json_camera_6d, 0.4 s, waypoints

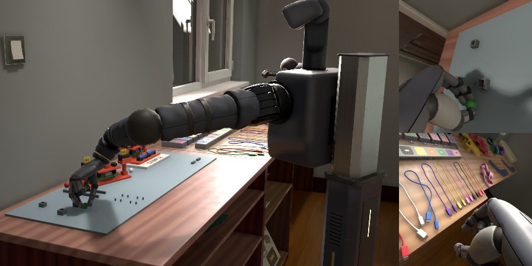R 373 -117 2198, 7 97 23, -9 -22 97, 13, tips 15 27 124, 15 66 126, 7 44 74, -10 40 66, -22 39 60. L -351 213 1468, 6 100 1, 93 -6 35, 9, tips 15 -33 124, 24 -57 126, 7 -56 125, -10 -41 58, -21 -40 53. Base. Camera 551, 2 -98 -21
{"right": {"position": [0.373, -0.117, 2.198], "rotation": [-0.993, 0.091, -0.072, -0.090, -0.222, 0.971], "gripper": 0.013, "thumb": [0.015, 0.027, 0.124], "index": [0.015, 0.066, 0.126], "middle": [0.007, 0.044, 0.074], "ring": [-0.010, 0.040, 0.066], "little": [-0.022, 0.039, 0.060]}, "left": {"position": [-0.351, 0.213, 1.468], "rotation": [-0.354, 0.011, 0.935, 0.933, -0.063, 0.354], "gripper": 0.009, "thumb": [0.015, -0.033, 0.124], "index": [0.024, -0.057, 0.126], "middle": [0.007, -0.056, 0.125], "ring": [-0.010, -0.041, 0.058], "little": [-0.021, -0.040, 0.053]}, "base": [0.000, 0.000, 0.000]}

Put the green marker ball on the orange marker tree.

{"right": {"position": [0.373, -0.117, 2.199], "rotation": [-0.993, 0.090, -0.072, -0.090, -0.222, 0.971], "gripper": 0.011, "thumb": [0.015, 0.027, 0.124], "index": [0.015, 0.066, 0.126], "middle": [0.006, 0.044, 0.074], "ring": [-0.010, 0.040, 0.066], "little": [-0.021, 0.039, 0.060]}, "left": {"position": [-0.343, 0.147, 1.521], "rotation": [-0.236, 0.004, 0.972, 0.971, -0.042, 0.236], "gripper": 0.000, "thumb": [0.017, -0.041, 0.122], "index": [0.023, -0.051, 0.124], "middle": [0.006, -0.052, 0.124], "ring": [-0.010, -0.042, 0.056], "little": [-0.021, -0.040, 0.052]}, "base": [0.000, 0.000, -0.001]}
